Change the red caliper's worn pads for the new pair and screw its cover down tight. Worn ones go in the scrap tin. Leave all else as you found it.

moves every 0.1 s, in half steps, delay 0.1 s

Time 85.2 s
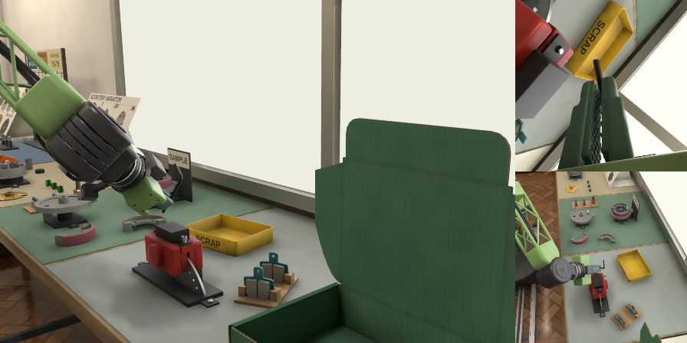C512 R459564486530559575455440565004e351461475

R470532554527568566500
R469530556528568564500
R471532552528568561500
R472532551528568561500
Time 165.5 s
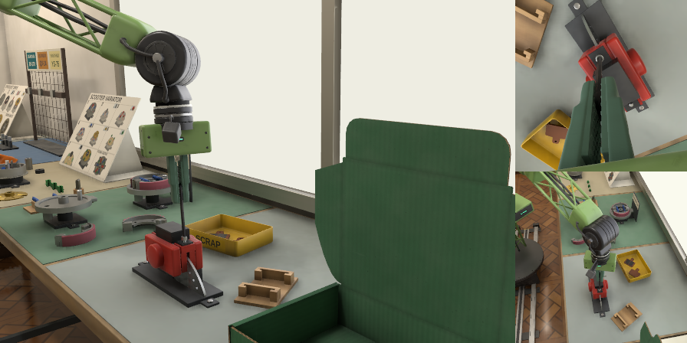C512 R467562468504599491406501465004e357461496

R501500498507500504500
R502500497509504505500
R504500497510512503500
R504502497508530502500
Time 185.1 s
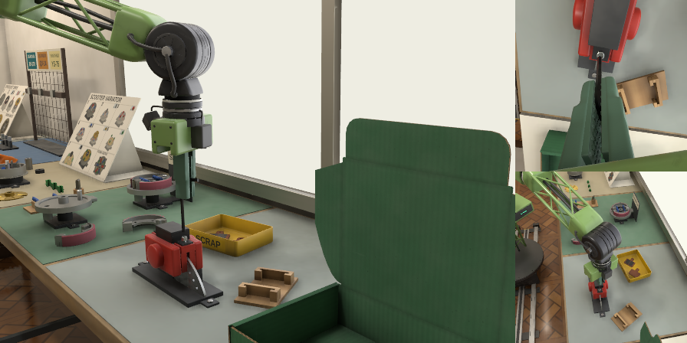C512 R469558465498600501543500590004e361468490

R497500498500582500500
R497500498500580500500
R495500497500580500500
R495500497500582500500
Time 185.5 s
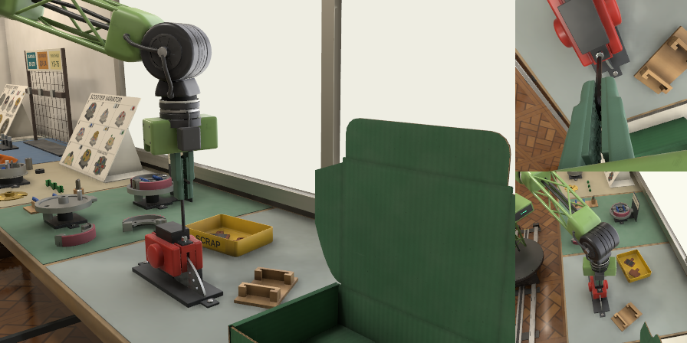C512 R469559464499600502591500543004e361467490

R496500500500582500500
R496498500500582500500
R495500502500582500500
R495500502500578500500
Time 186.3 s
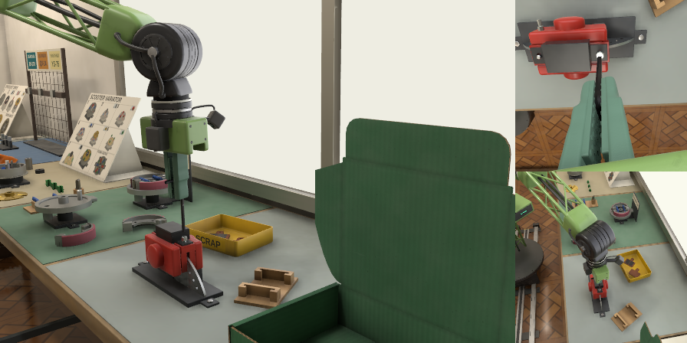C512 R467559464502600502573500431004e358463490

R497500505500580500500
R498500503500568500500
R499498502500550500500
R501494503500518500500
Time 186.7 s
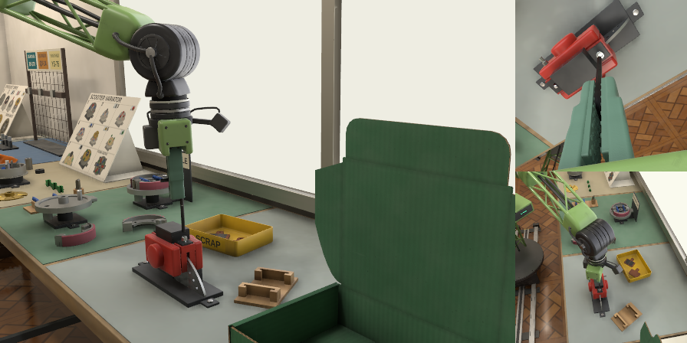C512 R466559465502600501524500403004e357462491

R502492501500492500500
R500490500
R500492500500496500500
R500494500
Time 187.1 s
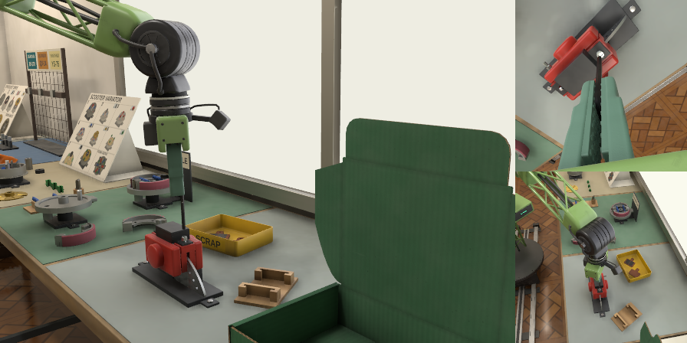C512 R466557465502600500519500402004e357462492

hold
hold
R501500498500482500500
R499500497500460500500
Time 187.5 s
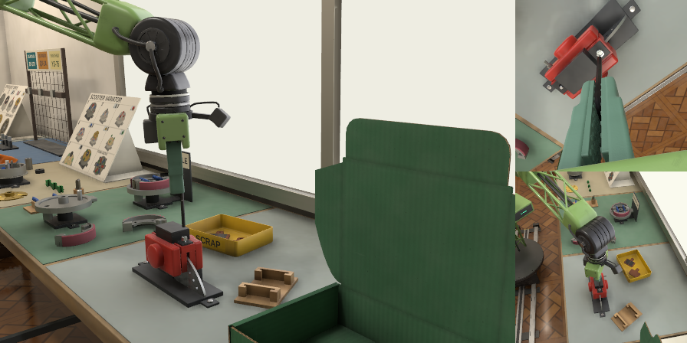C512 R466556465502600500520500402004e357462492

R500500496500440500500
R502498497500426500500
R504500497500420500500
R504500497500420500500
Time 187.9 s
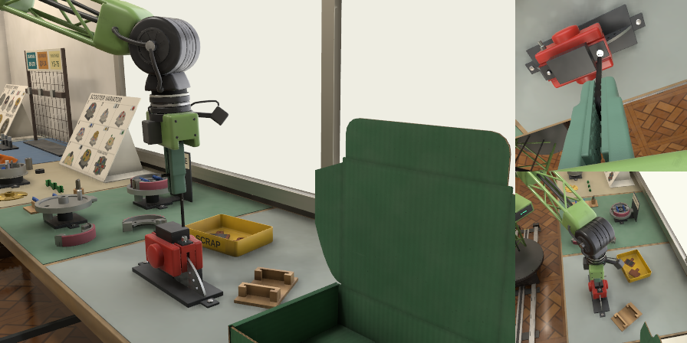C512 R466556464502600501558500418004e357462491

R504500497500420500500
R504500497500418500500
R505500498500418500500
R505500498500420500500
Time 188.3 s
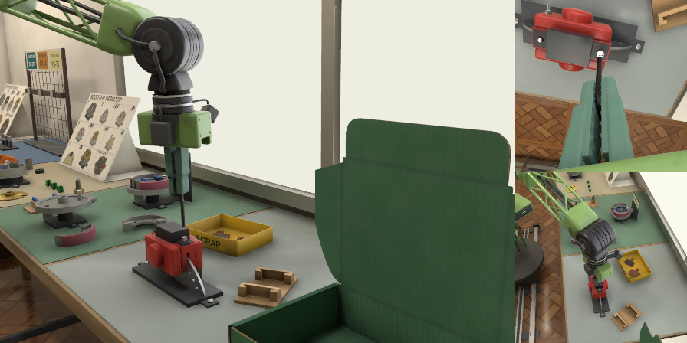C512 R467556464501600502594500466004e358464490

R504502500500420500500
R504500500500418500500
R503500502500418500500
R505500503500418500500
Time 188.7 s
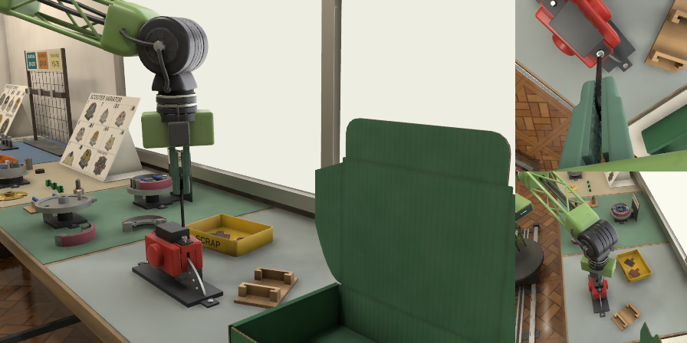C512 R468556464500600502597500526004e360465490

R505500503500418500500
R503500504500420500500
R503500504500420500500
R502498505500418500500
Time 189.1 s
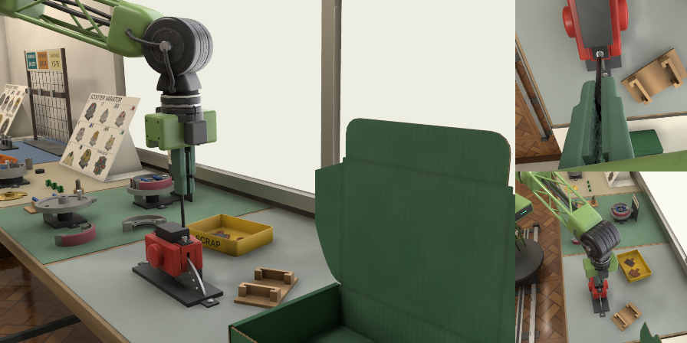C512 R469557464498600502564500577004e361467491

R502500505500418500500
R500500504500418500500
R500500504500418500500
R500500504500420500500
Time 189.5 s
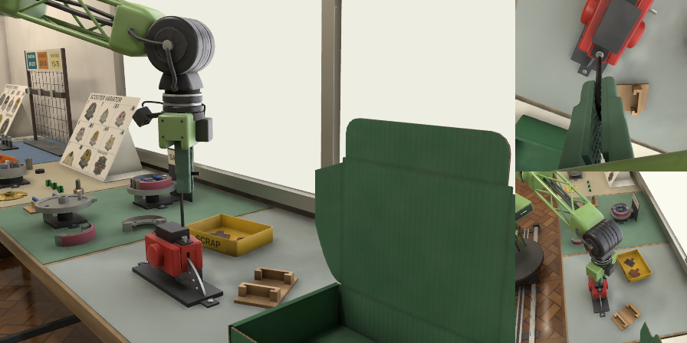C512 R469556465498600501508500600004e361467491

R500498504500420500500
R498500503500418500500
R498500503500418500500
R496498503500418500500
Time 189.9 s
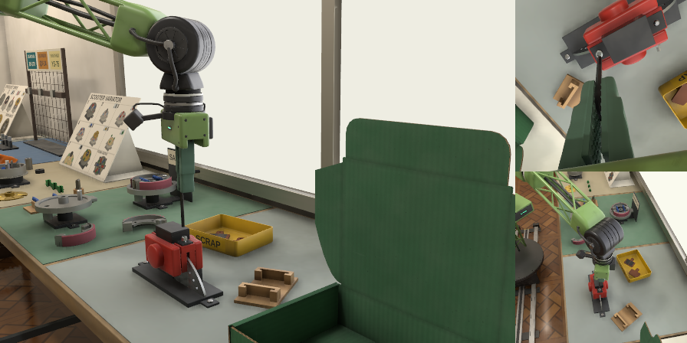C512 R469556467498600499449500586004e361466492

R496500503500420500500
R495500502500420500500
R495500502500418500500
R495500502500418500500
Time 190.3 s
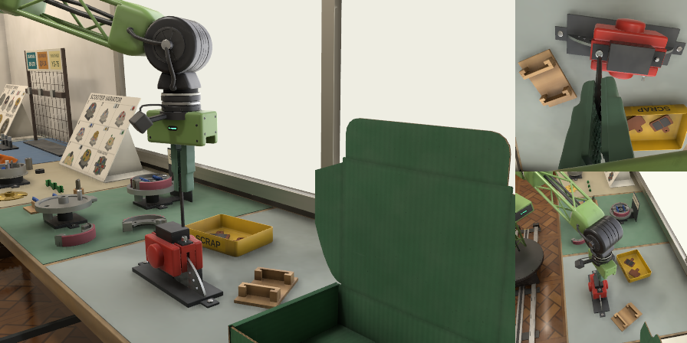C512 R468556467499600498409500542004e360465493

R496500500500418500500
R496500500500418500500
R497500498500420500500
R497500498500422500500
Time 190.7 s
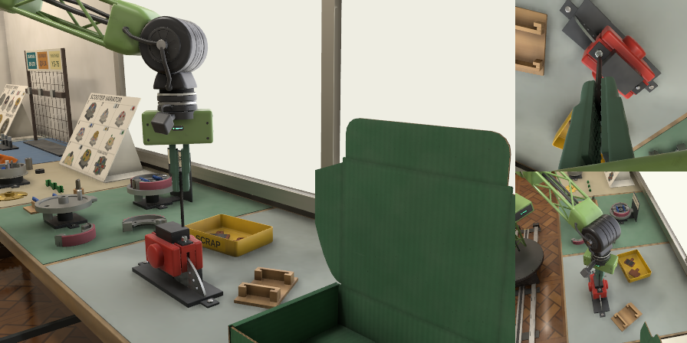C512 R467556467500600498402500481004e358463494

R497500498500434500500
R497498498500450500500
R498500499500472500500
hold
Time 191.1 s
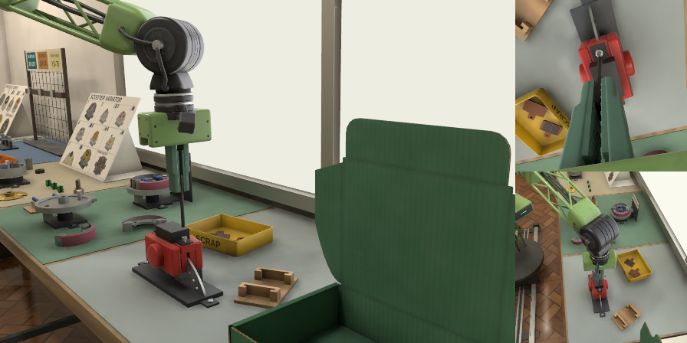C512 R467556467501600498422499437004e357462493

hold
hold
hold
R502502501503500499500
R502506501
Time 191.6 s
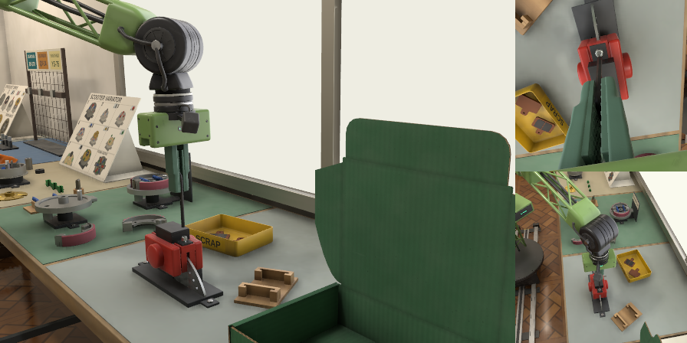C512 R467556467501600498425500434004e357462493

R500508500502502501500
R500506500500510500500
R502504501500522500500
R503502502500546500500
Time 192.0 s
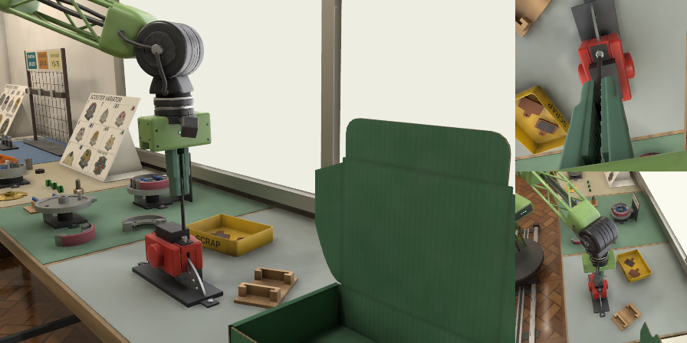C512 R467558467501600499421500438004e358463493

R505502503500566500500
R503500502500578500500
R504500500500580500500
R504500500500580500500
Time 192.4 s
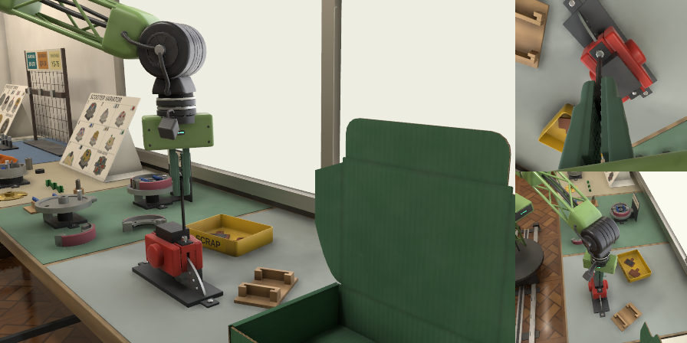C512 R468558467501600499401501484004e359463493

R504500500500580500500
R505500498500578500500
R505502498500576500500
R504502497500576500500
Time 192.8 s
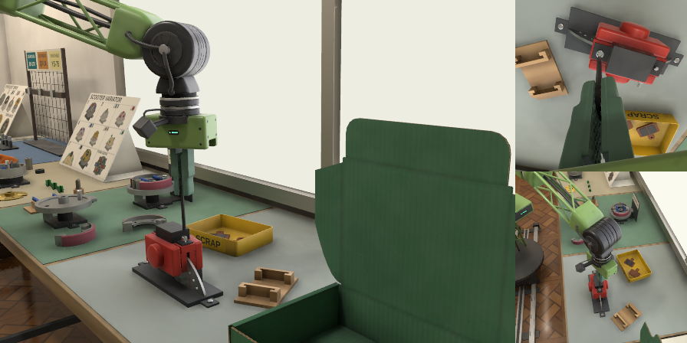C512 R469558467500600499409501541004e360465493

R504498497500580500500
R505500496500582500500
R503500495500580500500
R503500495500580500500
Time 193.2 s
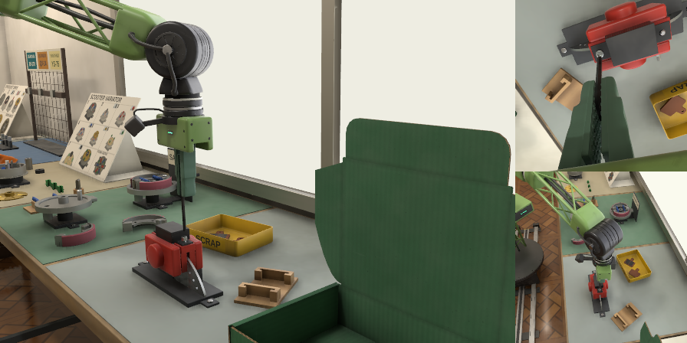C512 R470558467499600499448501585004e361466493

R500500496500582500500
R500500496500582500500
R500498496500580500500
R500500496500578500500
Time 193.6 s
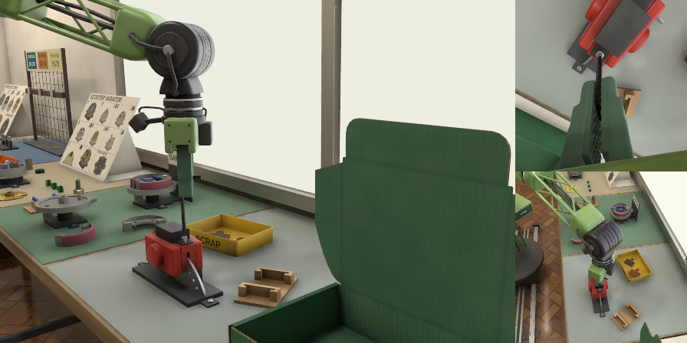C512 R470558465499600499506501600004e361467492

R500502496500576500500
R497500496500576500500
R497500496500578500500
R497498496500580500500
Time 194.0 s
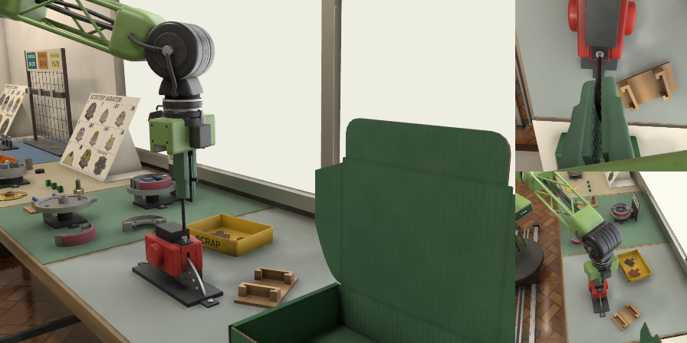C512 R469558464498600500560501580004e361467491

R497500496500582500500
R495500497500582500500
R494500499500580500500
R494498499500580500500
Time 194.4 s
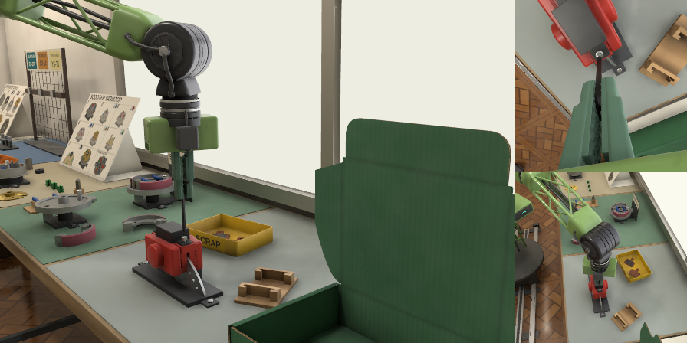C512 R469558464499600501595501531004e361467490

R496500500500582500500
R496500500500578500500
R496500500500574500500
R495500502500576500500
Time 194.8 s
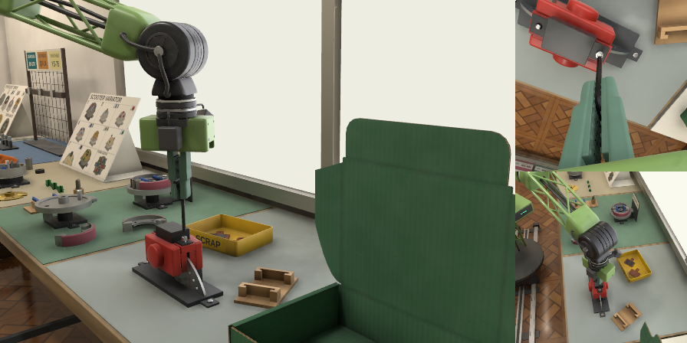C512 R468558464500600502596501473004e360465490

R495500502500580500500
R495500504500582500500
R498500503500582500500
R497500505500580500500
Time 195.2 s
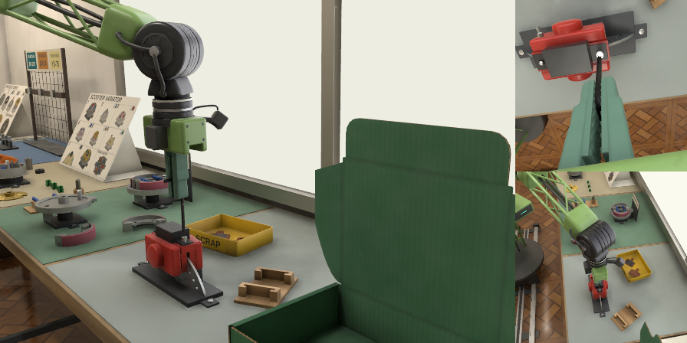C512 R467558464501600502564501423004e358464490

R497500505500578500500
R498500503500564500500
R499500502500544500500
R500496500500514500500
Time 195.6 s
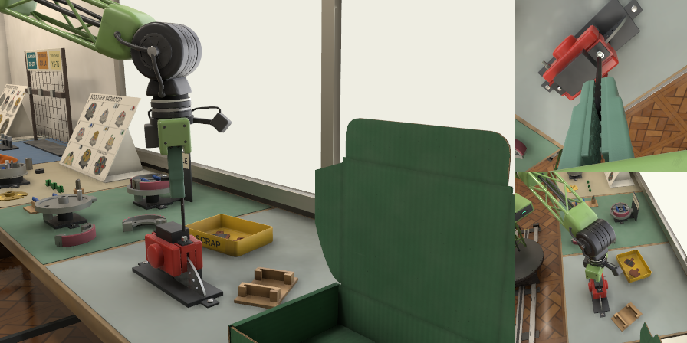C512 R466558465501600501517501402004e358463491

R500490500500492500500
R500490500500488500500
R500490500
hold
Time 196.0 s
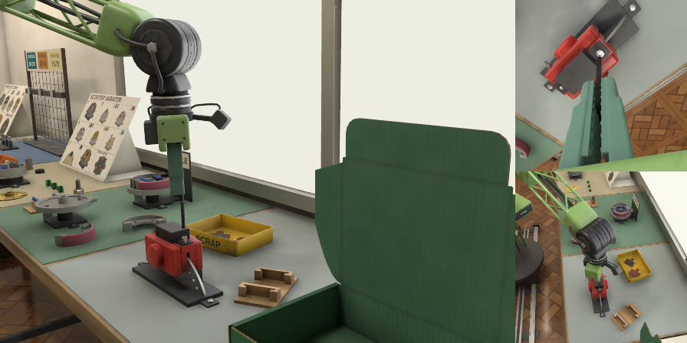C512 R466557465501600501518501402004e357462491

hold
hold
R500500500500482500500
R501500498500462500500
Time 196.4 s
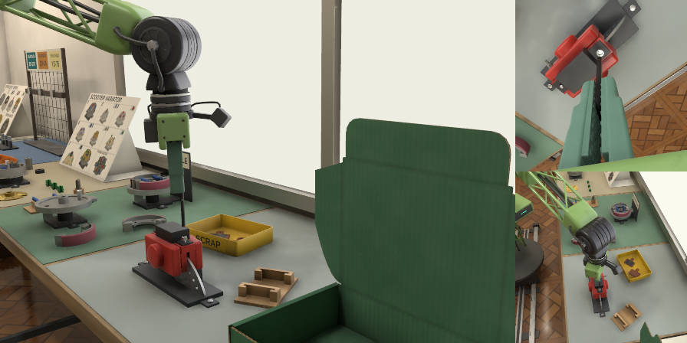C512 R466556465501600501521501402004e357462491

R502500497500444500500
R502500497500432500500
R502500497500424500500
R504500497500422500500
